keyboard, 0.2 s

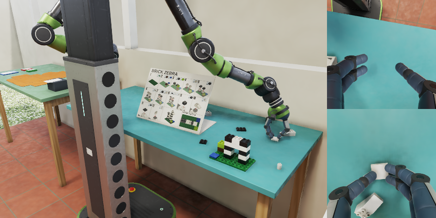R 508 555 1101, 0 100 0, -83 0 56, 14, tips 0 -17 145, 12 14 147, -12 14 147. L -345 428 1488, -1 100 0, -78 0 63, 50, tips 0 34 145, 12 -33 146, -12 -33 146. Base. Camera 581, -1 35 94, 100 2 0

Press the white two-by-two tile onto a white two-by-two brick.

R> a4 r22 s3 x14
